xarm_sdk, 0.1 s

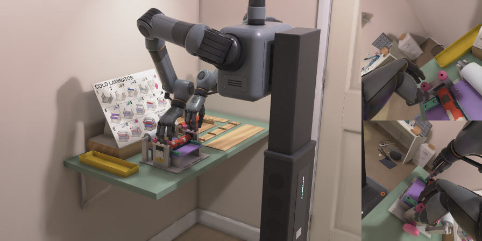R 384 -121 128, -1 -1 -100, -1 100 -1, 32, tips 17 22 123, 26 71 124, 6 71 124, -13 40 66. L 387 89 129, 0 -1 -100, 2 -100 1, 32, tips 17 -22 123, 26 -71 125, 6 -71 124, -13 -40 67. Base. Camera -740 1518 799, 56 -77 -31, -80 -59 0
right.set_servo_cartesian([383.5, -121.4, 127.8, -179.6, -0.7, -179.3])
right.set_gripper_position(286)
right.move_thumb(16.7, 22.3, 123.1)
right.move_index(25.8, 71.4, 124.0)
right.move_middle(5.6, 70.7, 124.2)
right.move_ring(-13.1, 40.5, 66.3)
left.set_servo_cartesian([386.6, 88.7, 129.0, 179.6, 0.1, 1.3])
left.set_gripper_position(286)
left.move_thumb(16.8, -22.4, 123.1)
left.move_index(25.7, -71.3, 124.7)
left.move_middle(5.6, -71.1, 124.3)
left.move_ring(-13.1, -40.2, 66.7)
base.move(0.0, 0.0, 0.0)

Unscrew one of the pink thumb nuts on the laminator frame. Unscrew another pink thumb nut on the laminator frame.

right.set_servo_cartesian([383.4, -119.2, 127.6, -179.9, -0.4, -206.3])
right.move_thumb(16.8, 21.5, 123.1)
right.move_index(26.1, 70.6, 123.9)
right.move_middle(5.6, 70.8, 124.1)
right.move_ring(-13.3, 40.6, 65.8)
left.set_servo_cartesian([386.1, 89.4, 128.9, 179.6, 0.1, -26.2])
left.set_gripper_position(285)
left.move_thumb(16.8, -21.6, 123.1)
left.move_index(26.3, -71.5, 124.0)
left.move_middle(5.6, -71.6, 124.4)
left.move_ring(-13.3, -40.2, 66.3)
base.move(-0.1, 0.0, 0.0)
